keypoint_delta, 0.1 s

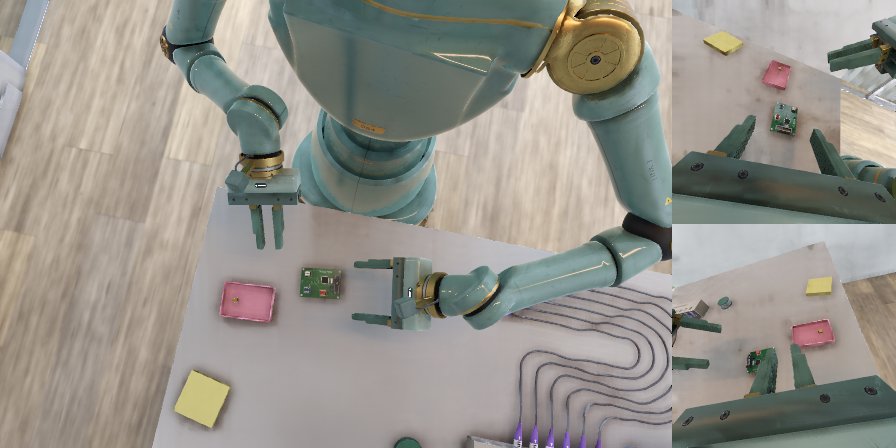R -108 823 123, 4 56 -83, -100 9 2, 20. L 46 846 41, -79 61 8, 5 -6 100, 76. Camera 943, 0 98 18, 100 0 0

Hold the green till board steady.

R539516499491522514491519516 L470522515515521496512513496
